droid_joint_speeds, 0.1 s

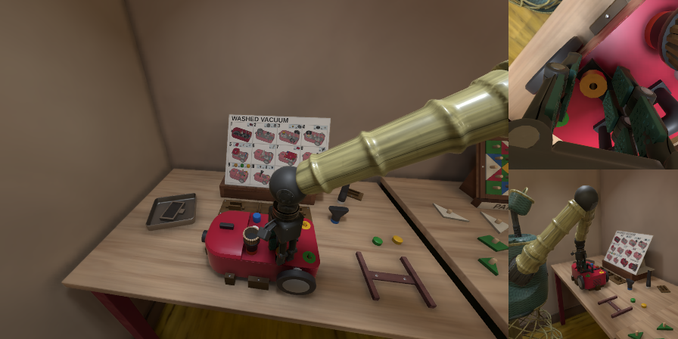R joints 137 16 58 129 -59 -53 -42, 465 62 157, 0 0 -100, 75 67 0, 38. Torso joints 591. Base. Camera 135 29 626, 81 28 -52, 33 -94 0

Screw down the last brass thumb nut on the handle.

[-0.30, 0.16, 0.26, -0.03, -0.17, -0.31, -1.80, 0.66, 0.003, 0.000, 0.000, 0.00]
